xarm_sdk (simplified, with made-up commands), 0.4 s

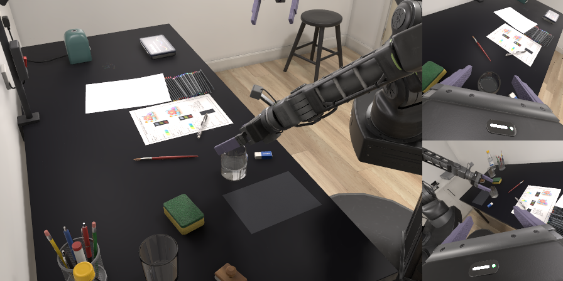R 474 -95 293, -9 84 -54, 99 0 -16, 110. L 446 325 121, 69 -21 -69, -29 -96 0, 110. Camera 163 1155 766, 31 -74 -60, -93 -38 -1
right.set_servo_cartesian([473.6, -95.1, 292.6, -163.5, -55.7, 76.3])
right.set_gripper_position(850)
left.set_servo_cartesian([445.9, 324.8, 120.6, 179.8, -46.3, -16.8])
left.set_gripper_position(850)

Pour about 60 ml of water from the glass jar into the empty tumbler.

right.set_servo_cartesian([473.8, -95.1, 292.5, -163.6, -55.8, 76.3])
left.set_servo_cartesian([445.9, 324.5, 110.8, 179.8, -46.3, -16.8])
